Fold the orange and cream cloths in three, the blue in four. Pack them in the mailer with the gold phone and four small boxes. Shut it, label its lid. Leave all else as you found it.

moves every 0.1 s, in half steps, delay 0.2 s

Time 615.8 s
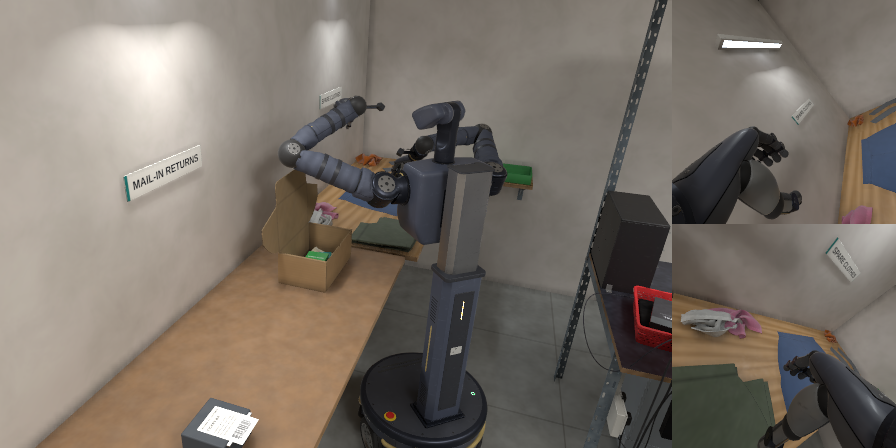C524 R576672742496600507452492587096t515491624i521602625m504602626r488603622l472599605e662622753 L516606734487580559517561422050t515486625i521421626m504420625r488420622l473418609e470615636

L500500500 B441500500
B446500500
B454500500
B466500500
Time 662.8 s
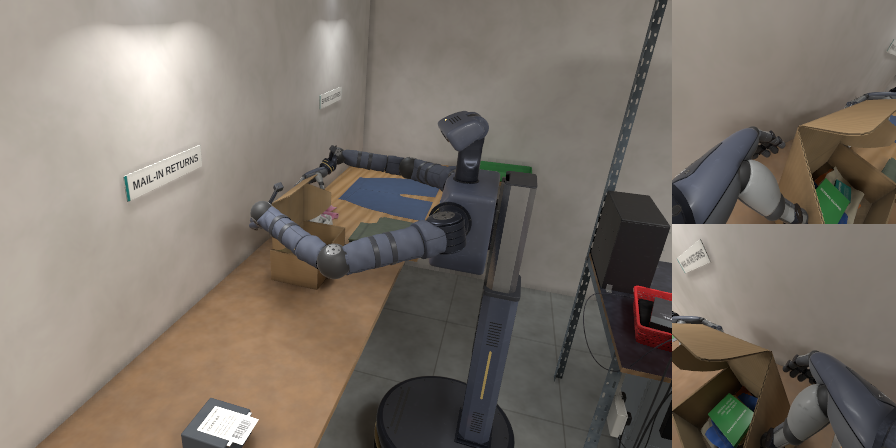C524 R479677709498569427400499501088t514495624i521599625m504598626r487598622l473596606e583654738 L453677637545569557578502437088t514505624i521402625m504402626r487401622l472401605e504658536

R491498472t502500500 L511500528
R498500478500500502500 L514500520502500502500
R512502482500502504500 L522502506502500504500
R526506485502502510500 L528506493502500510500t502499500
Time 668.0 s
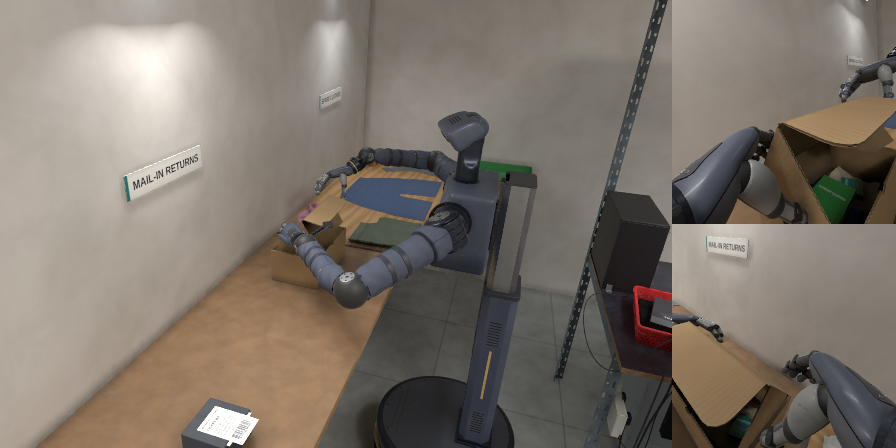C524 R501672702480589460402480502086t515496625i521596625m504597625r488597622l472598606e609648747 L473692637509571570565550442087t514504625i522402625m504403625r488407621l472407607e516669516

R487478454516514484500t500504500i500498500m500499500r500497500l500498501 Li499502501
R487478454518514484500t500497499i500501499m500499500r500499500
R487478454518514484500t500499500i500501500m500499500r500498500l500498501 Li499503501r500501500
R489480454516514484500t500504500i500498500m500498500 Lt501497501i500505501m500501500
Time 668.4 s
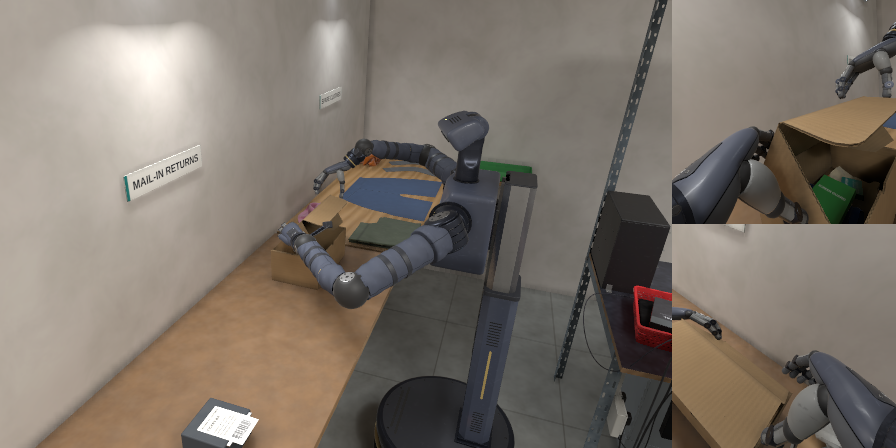C524 R499668694487595471401490510081t515500625i521594626m504597626r488594622l472595607e600642745 L473692637509571570565550442088t514505625i522402625m504403626r488407621l472407607e516669517

R489480454516512484500t500504500i500496500m500495500r500498500 Lt501494501i500506501m500502500
R487490446516512488500 Lt501493501
R485504438514514492500t500499500i499500500m500499500r500498500l500499500 Lt501493501i499507501m500502500
R483514432514514494500t500505500i500497500m500499500e435474455 Lt500496501i499506501
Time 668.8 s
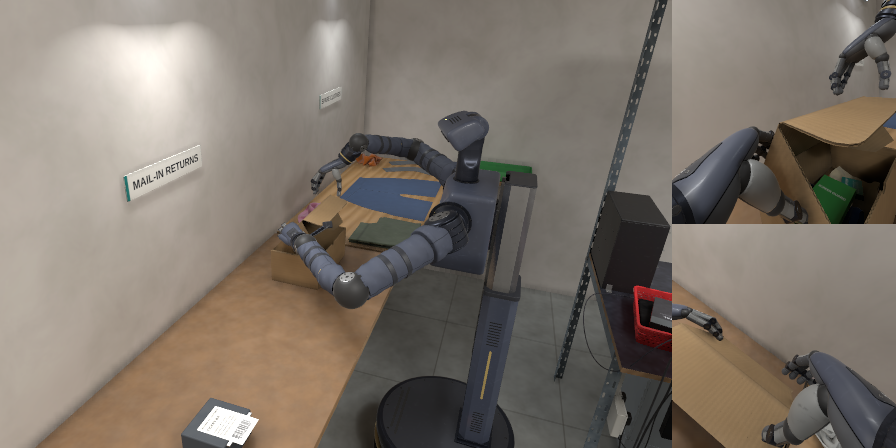C524 R496664685497599484402500519075t515502625i521592626m504593625r488592622l472593608e586635739 L473692637509571570565550442085t515503625i522402625m504403626r488407621l472407607e516668516

R483516432514512496500t500500499i500500499l500499501e435476449 Lt500499500i499505500
R483514432514512496500t500503500i500497500m500498500r500499500e435480443 Lt500501500m500501500
R483516434512512496500t500499500e439478439 Lt501502500i500504501
R489510456508508496500m500498500e459486457 Lt501502500i500503501
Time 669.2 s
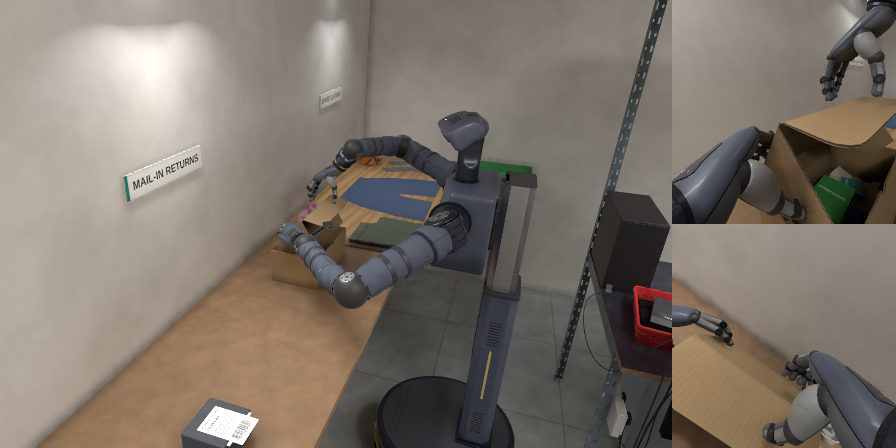C524 R492667669500600496405502530072t515504624i521590625m504591626r488590622l473592608e568628726 L473692637509571570565550442082t514500626i521403625m504404626r488407621l472407607e516669517

R498502484 L500502500t501502500m500500499
Lt501500500
Rt500501500 Lt501495500i499506500m500502500r500502500
R500500500
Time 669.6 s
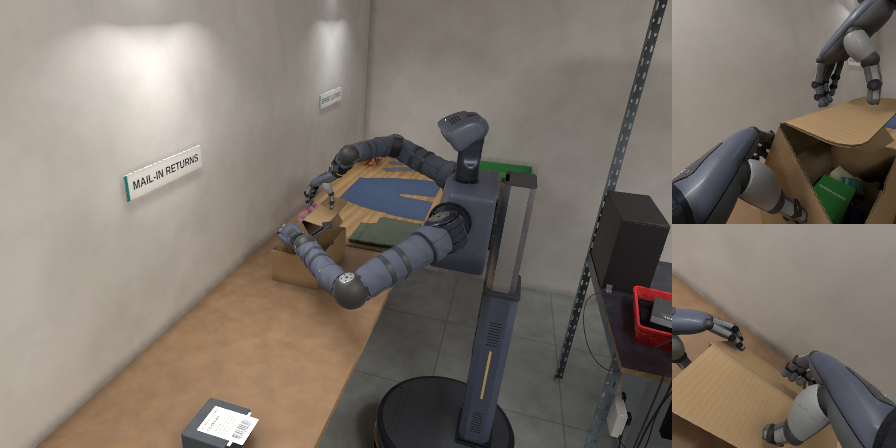C524 R491669664502600499406502534070t515504625i521589626m504589626r488590622l473592608e563627720 L472692637509571570565550442085t514503626i522403625m504404625r488407621l472407607e516669517

Lt501496500
Lt501500500i500504501m500500501
Lt500502500i500503501
R502498498 Lt500503500
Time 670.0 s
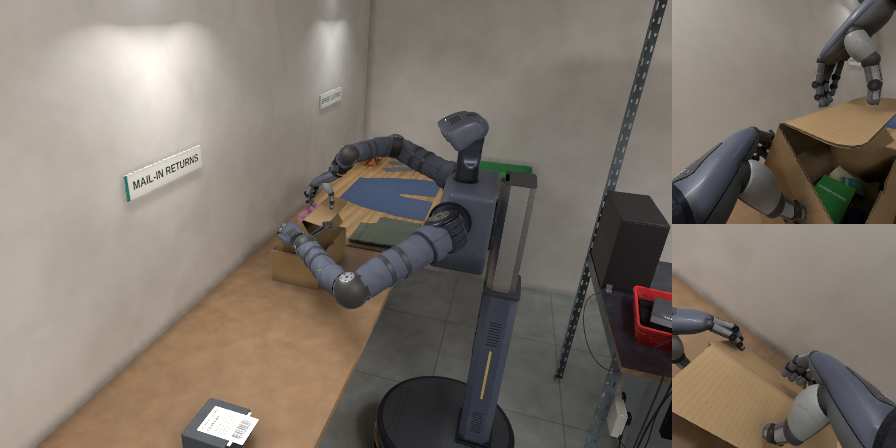C524 R491669664502600499406502534070t515504625i521589626m504589626r488590622l473592608e563627720 L472692637509571570565549442082t515500625i521403625m504404626r488408621l472407607e516669517

Lt500503500i500502501
Lm500500499
hold
Lt501496500i499505500m500501499
R500504502 Lt501493500i499507500m500502500
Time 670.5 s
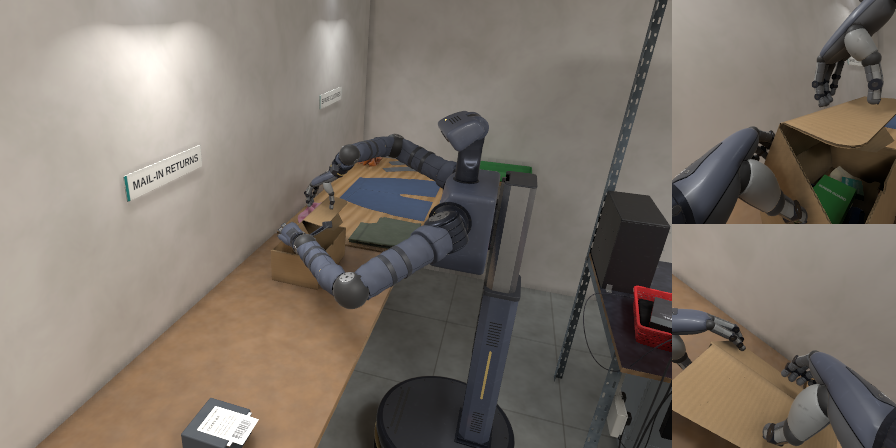C524 R491668663502600499406502534070t515504625i521589626m504589626r488590622l473592608e562627720 L472692637509571570565549442086t514503625i522403626m504404625r488408621l472407607e516669517

R498514504500502500500
R496522506500502498500 Lt501498500i500505500l500501501
R494526504 Lt501501500i500503501m500500501
R494528502 Lt501503500
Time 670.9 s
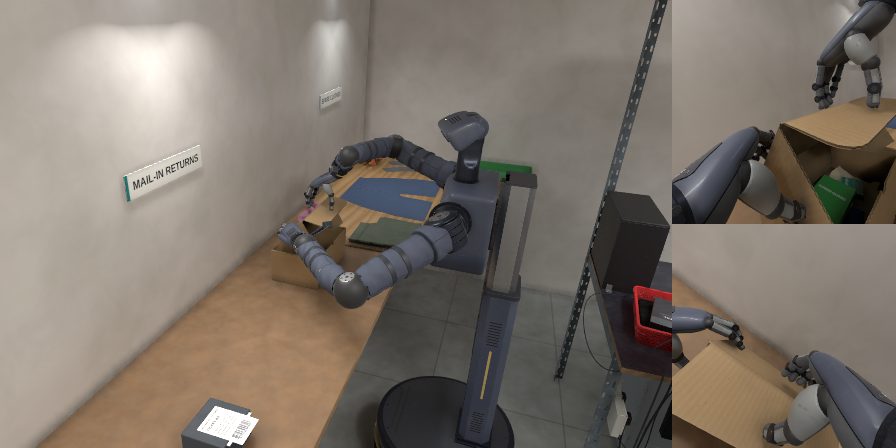C524 R491670664502600499406502534070t515504625i521589626m504589626r488590622l473592608e562627720 L472692637509571570565549442080t514499625i521404625m504405625r488408621l472407607e516669517

R490530504498500498500 Lt501503500i500502501m500499500
R488532504 Lt501503500
R490534504t500502500
R494534502502500504500t500503500 L496496494t501502500i500501500l500499500
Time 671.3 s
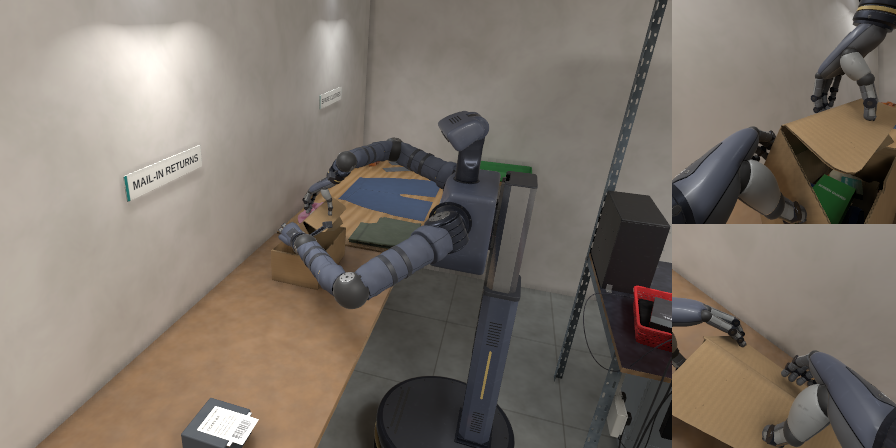C524 R489676665504600498406504535072t515502624i521589626m504589626r488590622l473592608e562630721 L473692637509571570565549442083t514502625i521404625m504404626r488408621l472408608e516669517

R498532502504500508500t500504500 L490486480t501502500i500498500m500498500r500496501l500496499
R502532500504500512500 L485480470t501503500i500495500m500496500r500492500l500493497
R506528500504500514500t500506500e506508508 L487482468i500494500m500495500r500491500l500492496
R508526500506500516500 L489486472r500493500l500494497
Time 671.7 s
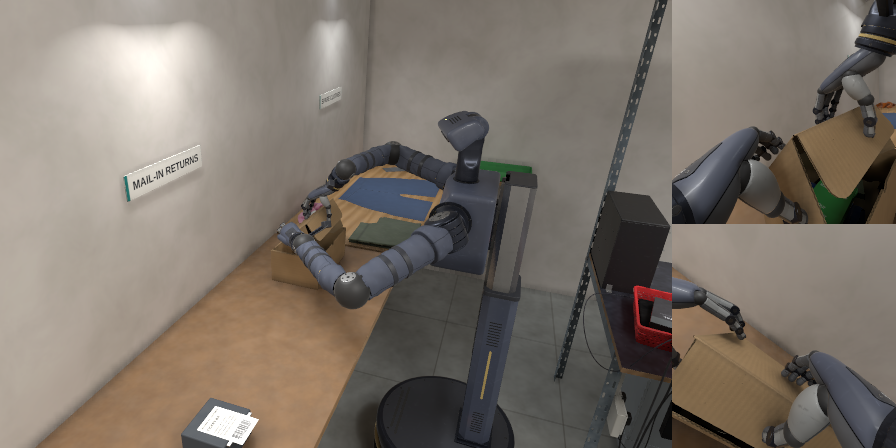C524 R488684665499600500406499535073t515501624i521589626m504589626r488590622l473592608e561635721 L471690634509571570565549442089t514506625i521403626m504402625r488405622l472405607e517668514

R506524500506500516500t500507501 L489486474
R506520500504500512500 L494490478
R502512500502500508500 L496494488
Rt501507501
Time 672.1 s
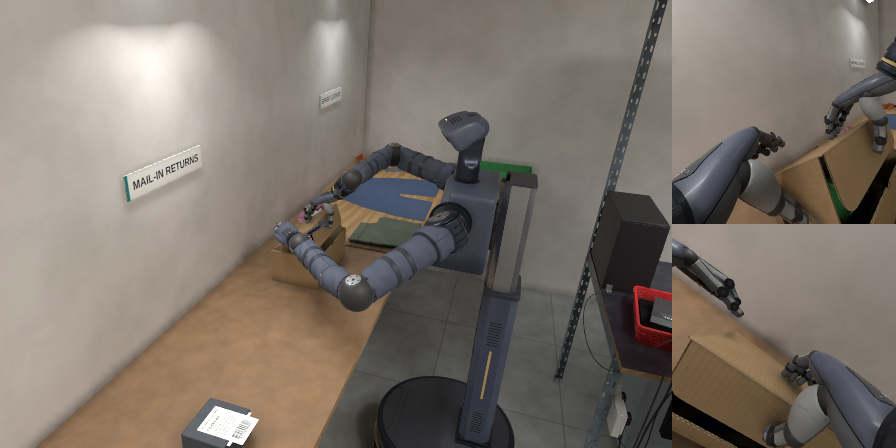C524 R490688664490599504407490534072t515502624i521589626m504589626r488590622l473592608e562636722 L469687628509571570565549442093t515507625i521399626m504399625r488398622l473401605e519667512

Rt501507500
hold
Rt501506500
hold
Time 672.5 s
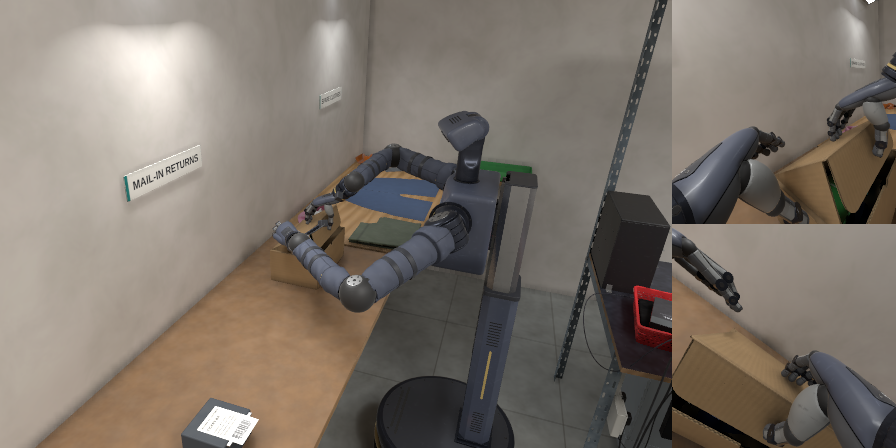C524 R490688664488599504407487534070t515504624i521589626m504589626r488590622l473592608e562637723 L469687627509571570565549442093t515507624i521399626m504399625r488398622l473401605e519667511

hold
Ri501500500
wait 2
R498504502500500498500
R498508502t502505501
R496512502500500498500
R498516502500500500500i499500500
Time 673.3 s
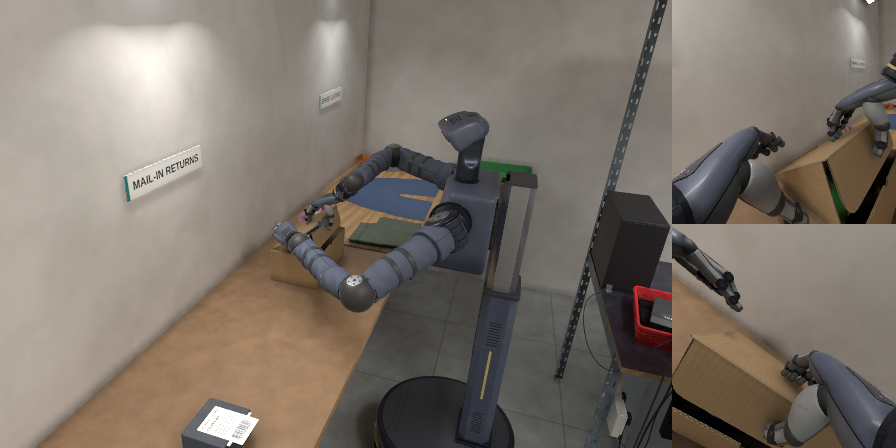C524 R490688664489599504407488534070t515504624i522589625m504589625r488590622l473592608e562637723 L469687627509571570565549442093t515507624i521399626m504399625r488398622l473401605e519667511

R498518502502500504500
R500518502502500508500t501505500i499499500m500499500r500496500l500496501
R502516500502502508500t500508500i500497500m500498500r500494500l500494501
R502516500502502508500i500496500
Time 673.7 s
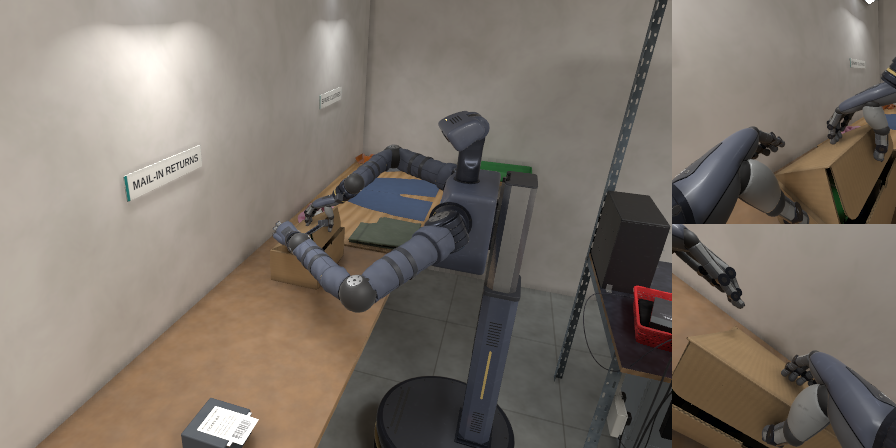C524 R490691664487599505407486533072t515502625i521589625m504590625r488590622l473592608e562639723 L469687627509571570565549442093t515507624i521399626m504399625r488398622l473401605e519667511

R504516500504500508500l500498500
R504516500504500508500m500498500
R504516500502500508500
R506516498502500508500i500498500
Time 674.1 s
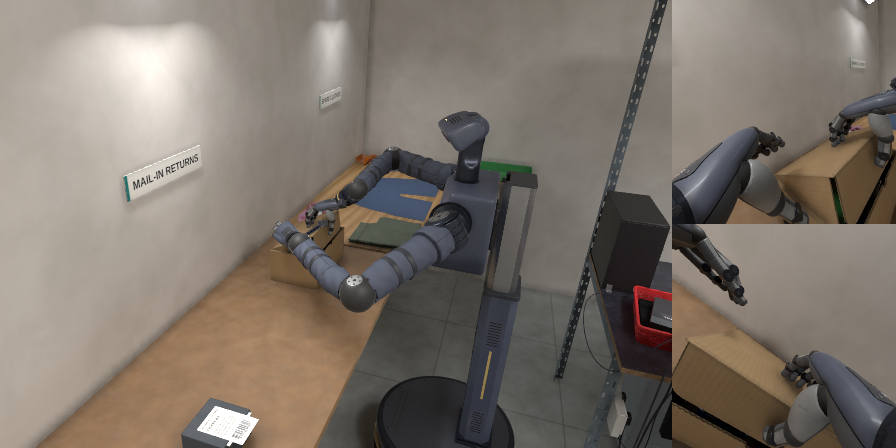C524 R490693664481598507408479533071t515503624i521588625m504590625r488585622l473586609e562640723 L469687627509571570565549442093t515507624i521399626m504399625r488398622l473401605e519667511

R506516498502500508500t501505500i500499500e498502498
R504512498502500506500t500503500m500499500e498502498
Rt500502500i500499500r499500500
hold
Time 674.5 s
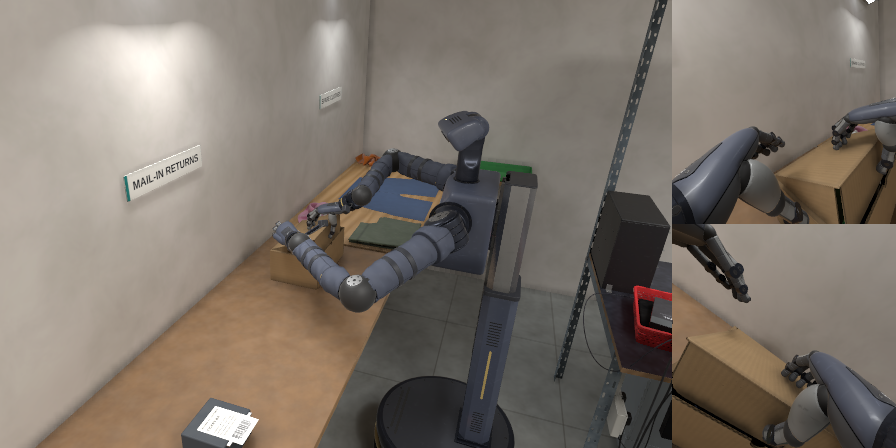C524 R491696664473596510410472532071t515503624i521589625m504590625r488585622l473586609e562642723 L469687628509571570565549442093t515507624i521399626m504399625r488398622l473401605e519667511

Ri501500500
R500502502i500499501
Rr501500500
R502502500498500496500t500502500i500499500m500499500
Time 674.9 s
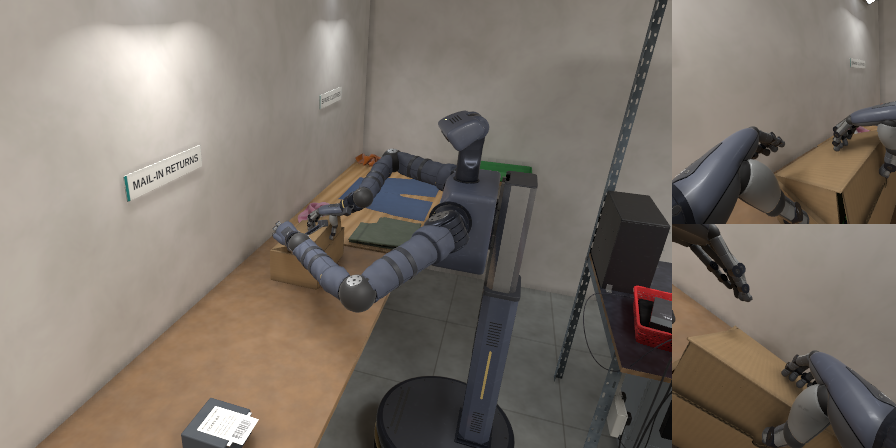C524 R492696664473596510410471532074t514501624i521590625m504590625r487586622l473586609e562642723 L469687628509571570565549442093t515507624i521399626m504399625r488398622l473401605e519667511

R504502498496500490500t499500500i500500499m499500500r499500500
R506502498494500484500t500498500i500501499m500501500r499501500l500502500
R508504498494500482500t500497500i500502500m500502500r499502500l501500501
R510506498494500482500r500502500l500503500
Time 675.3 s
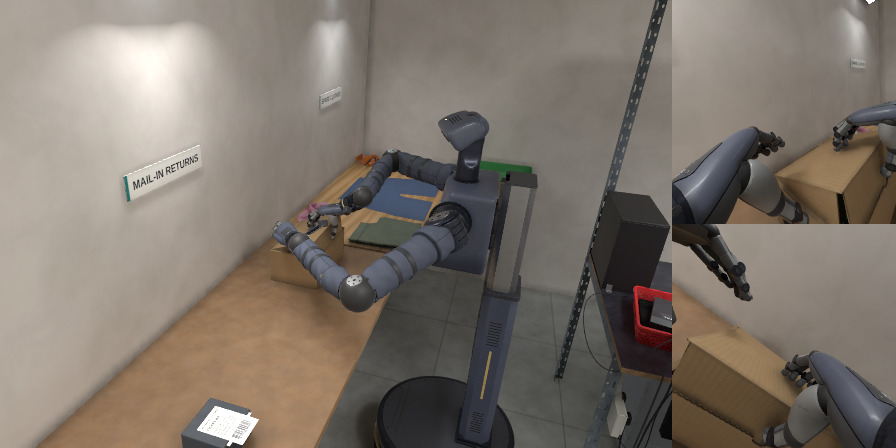C524 R492696663477597508409475533076t514500624i521591625m503592625r487587622l473586609e562642723 L469687628509571570565549442093t515507624i521399626m504399625r488398622l473401605e519667511

R510506496494500482500t500499500l500501500
R508510498494500484500t500499500i500500501m500499500r500502500l500503499
R508512498494500486500t500499500i500499500
R508512498496500486500m500497501r500501500
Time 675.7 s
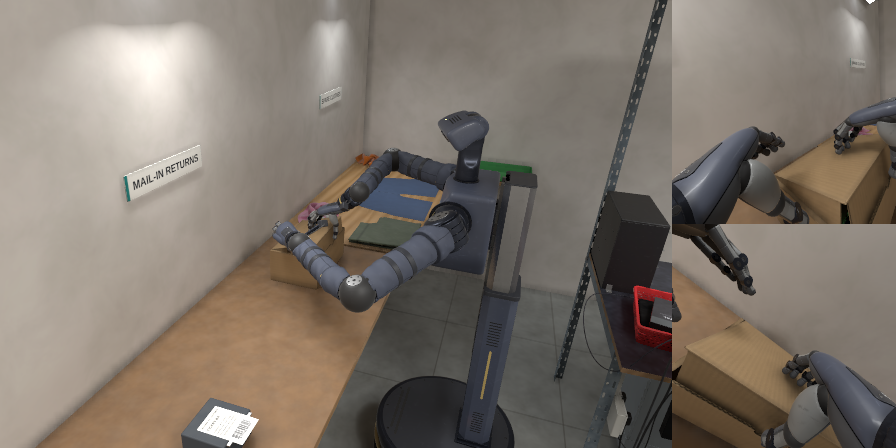C524 R494697663487599505407487534083t514498624i521594625m504597625r486589622l473589609e562641723 L469687627509571570565549442093t515507624i521399626m504399625r488398622l473401605e519667511

R506512498496500488500m500496501
R506512498496500490500m500495501
R506512498496500492500m500494500
R504514500498500492500m500493500
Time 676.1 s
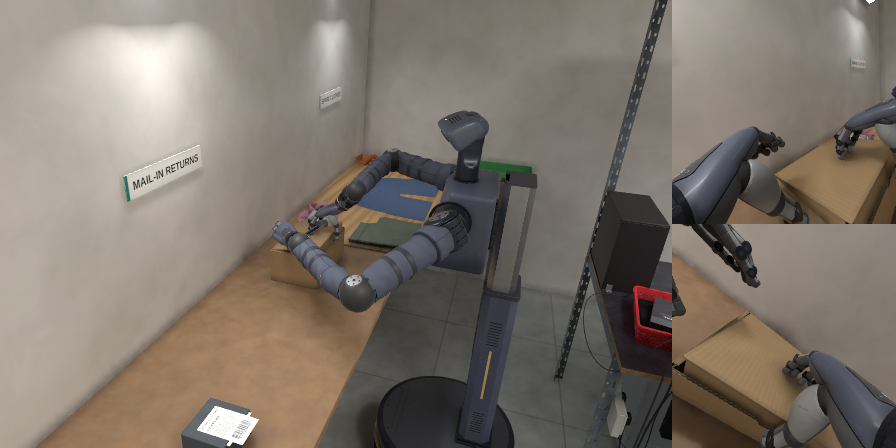C524 R495699662497600501406496534084t514497624i521594625m503598625r486590622l473591609e562642723 L469687627509571570565549442093t515507624i521399626m504399625r488398622l473401605e519667511

R502514500498500492500
R502514500e500498500
R502514498m500496501
hold
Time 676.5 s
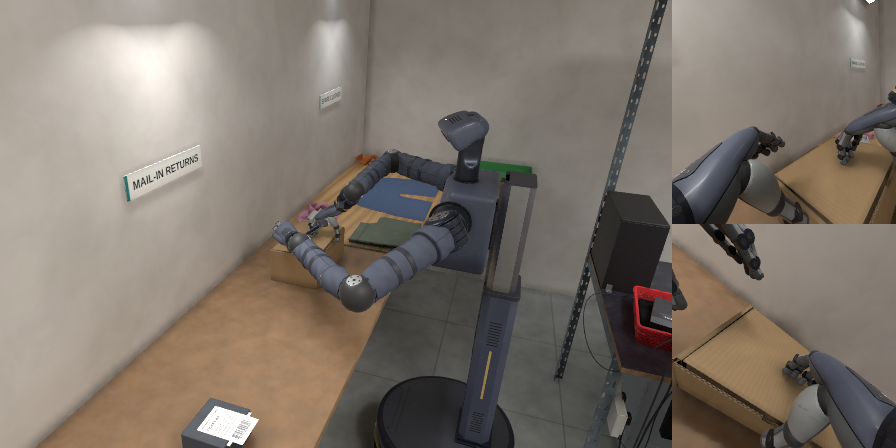C524 R496701662501600499406501534082t514497624i521594625m503594625r486590622l473591609e562643723 L469687628509571570565549442093t515507624i521399626m504399625r488398622l473401605e519667511

hold
R502504500m501498500
hold
Rt500501500i500499500m501497500r500498500l500499500 L498500496t500498500i500502500m500502500r500502500l499500500
R502496500 L491496464500492506500t500496501m500501500
